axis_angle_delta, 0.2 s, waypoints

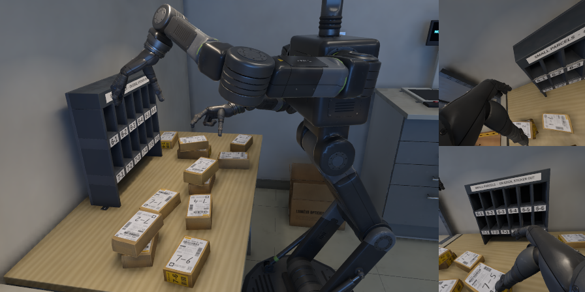R 372 -177 1003, 47 61 -63, 87 -41 25, 96, tips 15 -12 123, 23 106 124, 6 106 125, -10 40 66, -22 38 60. L 566 94 1203, 0 0 -100, -100 0 0, 96, tips 15 12 123, 21 -106 124, 4 -106 125, -13 -107 122, -28 -104 102. Base. Camera 416 949 1412, -8 -92 -40, -100 9 -3

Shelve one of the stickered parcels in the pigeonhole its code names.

right position: -1.0 0.9 -1.0; rotation: 0.74 0.60 -0.30 10.1; thumb: 0.0 0.0 0.0; index: -0.1 0.0 0.0; middle: 0.0 0.0 0.0; ring: 0.0 0.0 0.0; little: 0.1 0.0 -0.1
left position: 0.0 0.0 0.0; rotation: -0.87 -0.49 0.00 0.1
